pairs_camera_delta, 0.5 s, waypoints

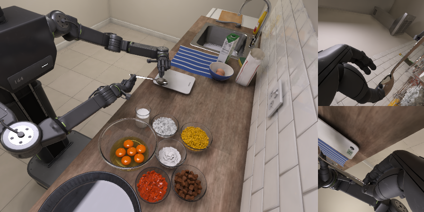R -119 -138 851, 47 -82 33, 0 37 93, 0, tips 13 34 104, 18 44 106, 5 42 104, -9 36 47, -18 35 43. L 12 -148 862, 3 96 -26, -1 26 97, 36, tips 13 -15 105, 20 -64 105, 5 -64 105, -8 -34 55, -18 -33 50. Camera 664, 10 -68 -73

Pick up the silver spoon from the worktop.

R: position x=+4 y=+4 z=-4 rotation rx=-11.6 ry=-1.7 rz=+0.1 thumb thumb_x=+0 thumb_y=+18 thumb_z=-7 index index_x=-2 index_y=-12 index_z=-5 middle middle_x=+0 middle_y=-4 middle_z=-2 ring ring_x=+0 ring_y=-1 ring_z=+0 little little_x=+0 little_y=+0 little_z=+0 | L: position x=+41 y=-21 z=+10 rotation rx=+10.2 ry=+1.6 rz=-0.1 grip=-21 thumb thumb_x=+1 thumb_y=-16 thumb_z=-3 index index_x=+0 index_y=+11 index_z=-1 middle middle_x=+0 middle_y=+10 middle_z=-2 ring ring_x=+0 ring_y=+0 ring_z=-2 little little_x=+0 little_y=+0 little_z=+0
